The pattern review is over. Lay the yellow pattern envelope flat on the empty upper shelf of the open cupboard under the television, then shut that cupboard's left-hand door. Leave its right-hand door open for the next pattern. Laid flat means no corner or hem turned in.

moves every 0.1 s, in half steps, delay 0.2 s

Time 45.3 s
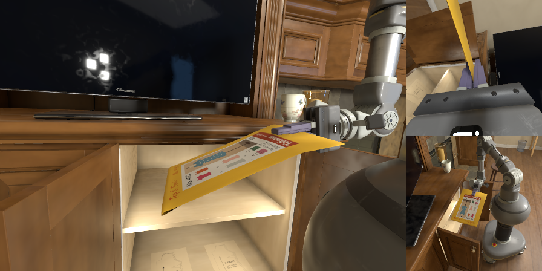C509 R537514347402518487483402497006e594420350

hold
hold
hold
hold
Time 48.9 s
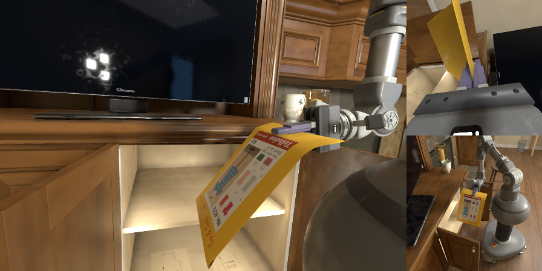C509 R537514347402518487483402497006e594420350

hold
hold
hold
hold
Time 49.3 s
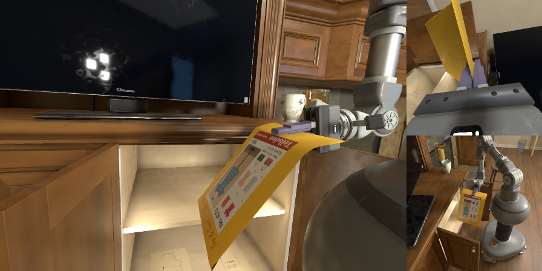C509 R537514347402518487483402497006e594420350

hold
hold
hold
hold
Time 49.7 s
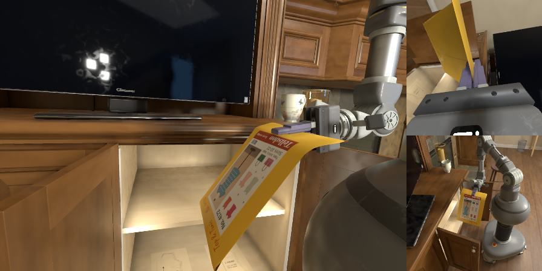C509 R537514347402518487483402497006e594420350

hold
hold
R498512504499502502500
R496526507501504503500
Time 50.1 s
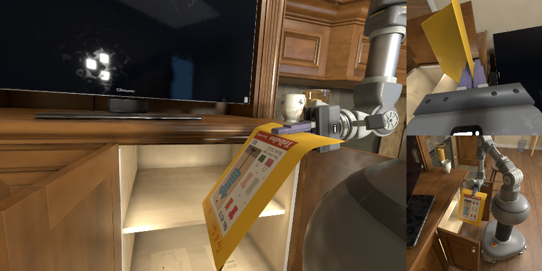C509 R537514347402518487483402497006e594420350

R494548515499510506500
R491562522501516507500
R489564535500524509500
R486558549502530510500
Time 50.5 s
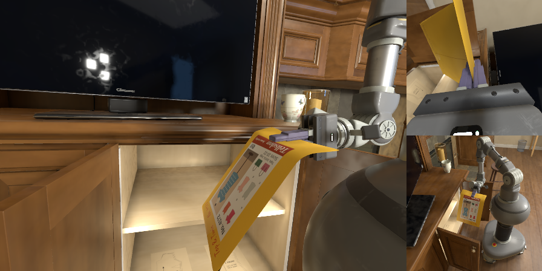C509 R536520348402515490485401498006e596425352

R485546564502536510500
R482538574502542510500
R484530579501544512500
R485528580503546513500
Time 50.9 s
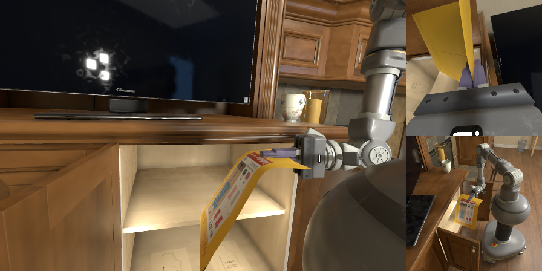C509 R534529356401509505491400500006e601439355

R486526579503546513500
R486522574505546512500
R486516570507544513500
R488512566509544514500
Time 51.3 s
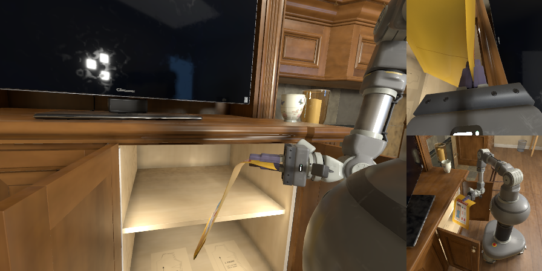C509 R531535371406500534499400500006e606451355

R489510564511544514500
R490508562511544514500
R491506561512542515500
R490506562512542515500
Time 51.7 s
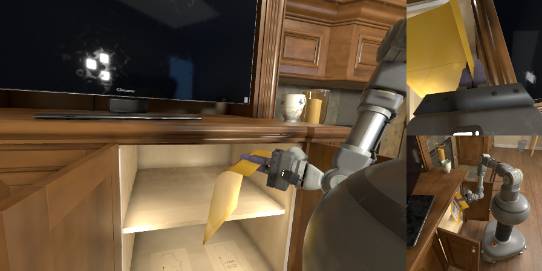C509 R529537382416492554506400495006e609463354

R492506568512544515500
R490506576511544513500
R490504585512544511500
R487500590513542509500
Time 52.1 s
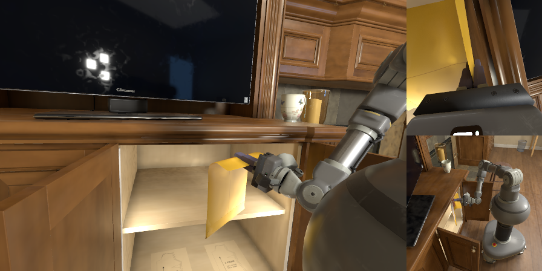C509 R527538395437479575513402484006e608477353

R487500590514542507500
R487500590512540506500
R486500587509536505500
R488498584505530503500
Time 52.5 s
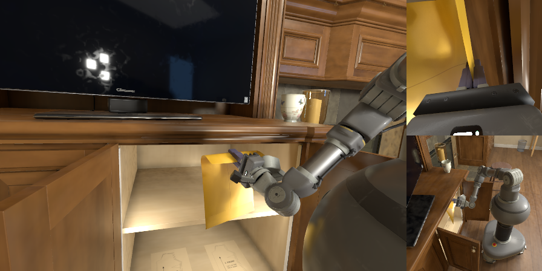C509 R525539411459469586513405472006e602490353

R490498567502524501500e448512518
R491498547500516500500e457500518
R494496524e469494516
R497496510500504500500e487498507
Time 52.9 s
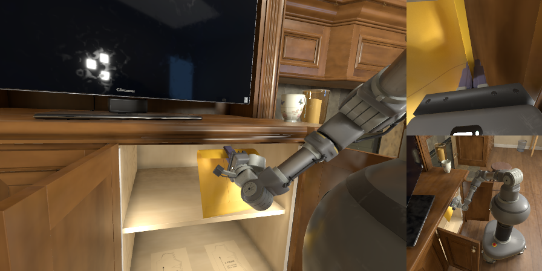C509 R523539424474466590509406467006e593497355

hold
hold
hold
hold
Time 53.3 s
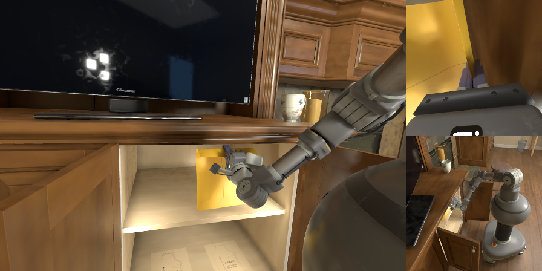C509 R522539427478466592508406467006e590496357

hold
hold
hold
hold
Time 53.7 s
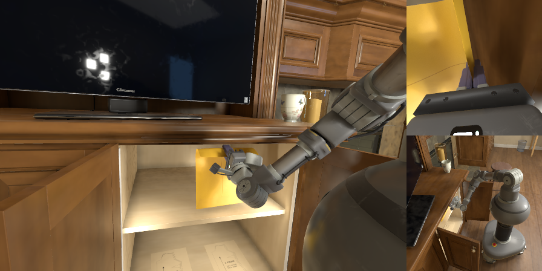C509 R522539427478466591508406467006e590496357

hold
R502512488498500499500
R506528471496500498500
R512556446492500498500
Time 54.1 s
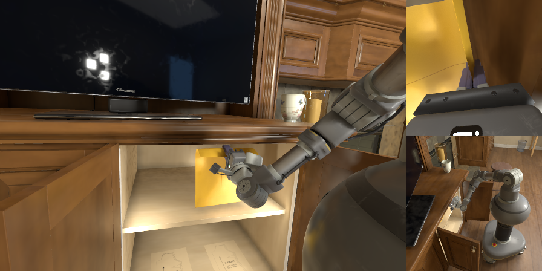C509 R522539427478466591508406467006e590496357

R516574430488498496500
R518588422486498497500
R519590424486500497500
R516590430486500497500
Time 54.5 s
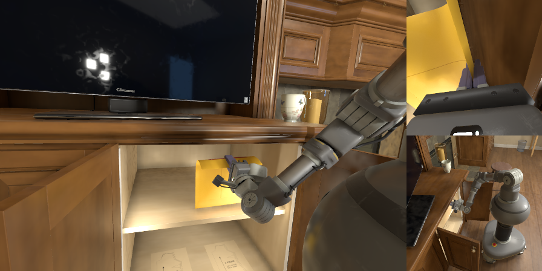C509 R524547419477470593507404471006e591500354

R514588433488500496500
R513584439487500495500
R515580445487500495500e486532484
R514574451486500497500e468516501
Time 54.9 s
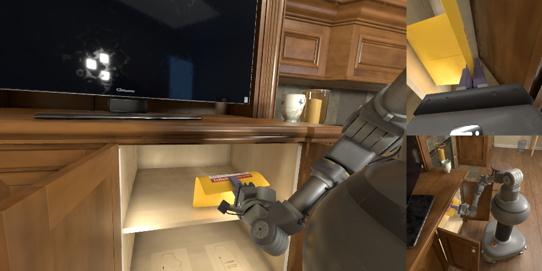C509 R527565405476480595505402480006e592508349

R511570456486500497500e447508515
R507566461486502497500e438504520
R507562465484502496500e434502520
R505558478482502495500e443502515
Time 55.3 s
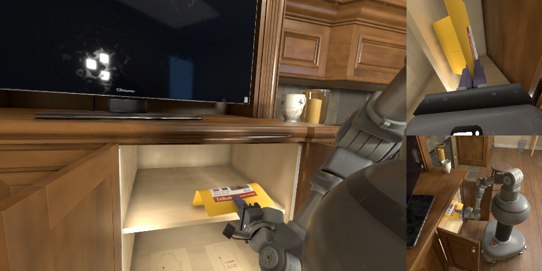C509 R530578396475488596503401488006e588512348

R504554488482502495500e455500513
R502550496480502494500e469500508
R501546498480500494500e473498509
R500538500484500496500e479498505
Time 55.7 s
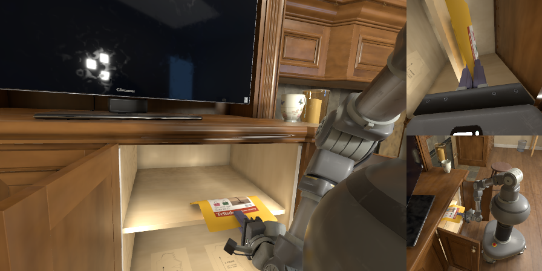C509 R531589392476498597501400498006e577513351

R500528500488500498500
R498516499
hold
R500500500498500499500
